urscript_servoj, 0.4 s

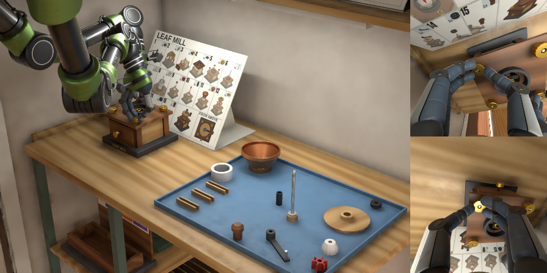R joints -38 22 79 -31 -112 -74, 497 63 126, -3 14 -99, -23 96 14, 11, tips 0 -15 144, 12 12 145, -12 13 146. L joints 1 27 70 37 -111 73, 607 175 126, 2 3 -100, -42 -91 -4, 13, tips 0 17 144, 12 -13 145, -12 -14 145. Torso joints 783. Base. Camera -572 -1283 880, 64 63 -44, 70 -72 -3
servoj([-0.6684, 0.3791, 1.3784, -0.5462, -1.9537, -1.2949]) # right
rq_move(233) # right
set_thumb([0.000, -0.015, 0.144]) # right
set_index([0.012, 0.012, 0.145]) # right
set_middle([-0.012, 0.013, 0.146]) # right
servoj([0.0202, 0.4726, 1.2209, 0.6380, -1.9329, 1.2751]) # left
rq_move(228) # left
set_thumb([0.000, 0.017, 0.144]) # left
set_index([0.012, -0.013, 0.145]) # left
set_middle([-0.012, -0.014, 0.145]) # left
set_torso([0.783])
set_base([0.000, 0.000, 0.0000])

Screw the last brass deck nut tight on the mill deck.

servoj([-0.6766, 0.3388, 1.4320, -0.5708, -1.7553, -1.6478]) # right
rq_move(220) # right
set_thumb([0.000, -0.019, 0.144]) # right
set_index([0.012, 0.016, 0.145]) # right
set_middle([-0.012, 0.017, 0.146]) # right
servoj([0.0277, 0.4024, 1.3249, 0.6643, -1.7271, 1.6202]) # left
rq_move(214) # left
set_thumb([0.000, 0.021, 0.144]) # left
set_index([0.012, -0.017, 0.145]) # left
set_middle([-0.012, -0.018, 0.145]) # left
